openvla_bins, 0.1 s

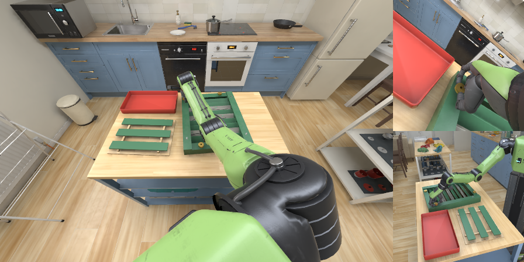R -73 -197 831, 0 62 79, -9 -78 61, 7, tips 10 31 106, 25 62 108, 7 44 71, -10 41 64. Base. Head -35 52. Camera 585, 0 -62 -79

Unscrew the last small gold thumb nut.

128 128 128 128 128 128 0 128 128 128 129 127 128 128 128 128 128 128 128 128 128 128 128 128
